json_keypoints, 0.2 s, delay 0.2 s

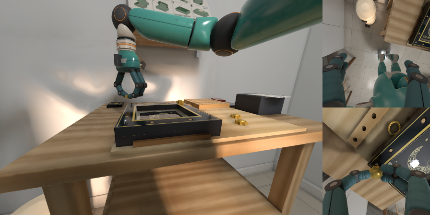R 566 -71 873, 0 0 -100, -78 -62 0, 19, tips 0 -20 129, 12 16 131, -12 16 131. L 359 192 1070, 0 0 -100, 0 -100 0, 126, tips 0 75 145, 12 -74 147, -12 -74 147. Base. Camera 178 -35 925, 91 -36 -22, -37 -93 0
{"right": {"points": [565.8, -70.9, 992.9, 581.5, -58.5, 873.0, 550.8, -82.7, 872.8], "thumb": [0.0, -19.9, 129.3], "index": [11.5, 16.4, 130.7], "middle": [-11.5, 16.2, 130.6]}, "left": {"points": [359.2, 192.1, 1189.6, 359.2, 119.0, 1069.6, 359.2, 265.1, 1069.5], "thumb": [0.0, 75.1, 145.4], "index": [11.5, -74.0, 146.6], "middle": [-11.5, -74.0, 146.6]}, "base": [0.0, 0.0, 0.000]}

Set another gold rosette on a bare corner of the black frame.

{"right": {"points": [567.4, -75.5, 972.3, 577.2, -67.7, 852.3, 558.2, -82.8, 852.3], "thumb": [0.0, -12.8, 126.7], "index": [11.5, 9.3, 127.3], "middle": [-11.5, 10.2, 127.2]}, "left": {"points": [359.4, 192.0, 1189.7, 359.4, 118.9, 1069.7, 359.4, 265.0, 1069.7]}, "base": [0.1, 0.0, 0.000]}
